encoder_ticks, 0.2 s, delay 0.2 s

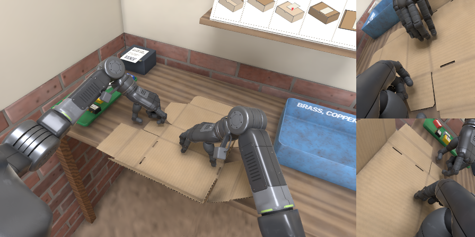R joints 72 20 -44 72 77 -82 -44, 604 -71 23, 5 0 -100, 17 99 1, 90, tips 15 -6 125, 21 96 127, 4 102 125, -13 102 121, -28 102 104. L joints 79 12 -29 39 71 -87 -67, 676 127 16, 2 -9 -100, -20 98 -9, 32, tips 16 -14 110, 16 -79 109, 6 -44 74, -10 -40 67, -21 -39 60. Torso joints 180. Base. Camera 124 -168 614, 69 24 -68, 37 -93 4
2870,2278,1542,2872,2919,1112,1547,90,15,-6,125,21,96,127,4,102,125,-13,102,121,-28,102,104,2945,2182,1720,2490,2856,1062,1287,32,16,-14,110,16,-79,109,6,-44,74,-10,-40,67,-21,-39,60,180,0,0,2048

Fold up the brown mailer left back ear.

2850,2276,1539,2857,2912,1131,1526,94,15,-8,124,21,103,125,4,102,125,-13,102,121,-28,102,104,2935,2168,1719,2464,2850,1085,1266,26,16,-17,108,16,-77,108,6,-43,74,-10,-40,66,-20,-39,60,180,0,0,2048
